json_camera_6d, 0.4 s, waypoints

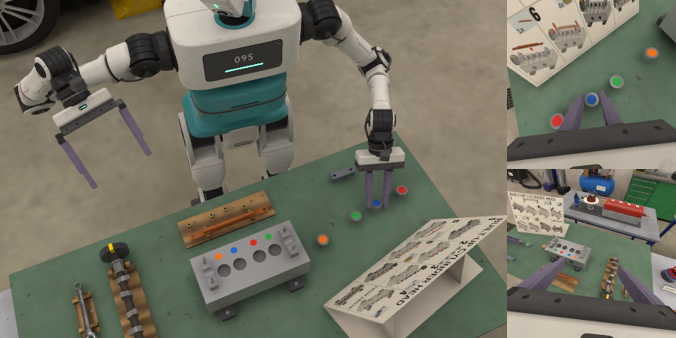R -301 -6 1134, 47 84 26, -80 53 -28, 128. L 363 97 1481, 6 88 46, -100 8 -3, 37. Base. Camera 1342, -2 -54 -84
{"right": {"position": [-0.301, -0.006, 1.134], "rotation": [0.370, 0.074, -0.926, -0.799, 0.533, -0.277], "gripper": 0.128}, "left": {"position": [0.363, 0.097, 1.481], "rotation": [0.061, 0.460, -0.886, -0.996, 0.082, -0.026], "gripper": 0.037}, "base": [0.000, 0.000, 0.000]}

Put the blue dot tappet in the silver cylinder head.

{"right": {"position": [-0.301, -0.006, 1.134], "rotation": [0.370, 0.073, -0.926, -0.799, 0.533, -0.277], "gripper": 0.128}, "left": {"position": [0.362, 0.094, 1.476], "rotation": [0.061, 0.461, -0.886, -0.996, 0.081, -0.026], "gripper": 0.024}, "base": [0.000, 0.000, 0.000]}
